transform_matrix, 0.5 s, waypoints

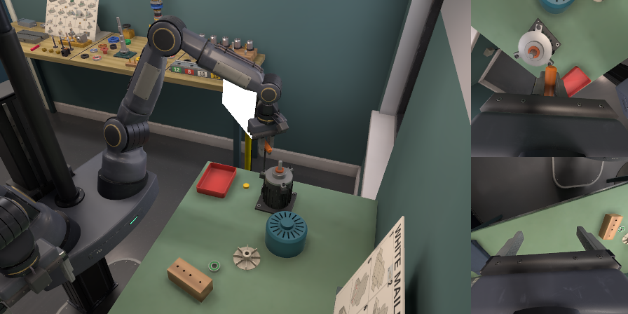R 318 -289 1082, 0 0 -100, 0 100 0, 110. L 443 416 1036, 0 -1 -100, -63 -78 1, 15. Camera 841 -414 1751, -41 66 -63, 85 52 0
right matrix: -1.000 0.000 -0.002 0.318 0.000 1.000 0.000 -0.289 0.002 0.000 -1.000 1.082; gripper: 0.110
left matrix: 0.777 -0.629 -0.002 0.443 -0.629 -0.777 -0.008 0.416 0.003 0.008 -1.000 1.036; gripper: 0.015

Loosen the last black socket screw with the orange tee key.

right matrix: -1.000 0.000 -0.001 0.318 0.000 1.000 0.000 -0.289 0.001 0.000 -1.000 1.082
left matrix: 0.833 -0.553 0.005 0.443 -0.553 -0.833 -0.003 0.416 0.006 0.000 -1.000 1.043; gripper: 0.000
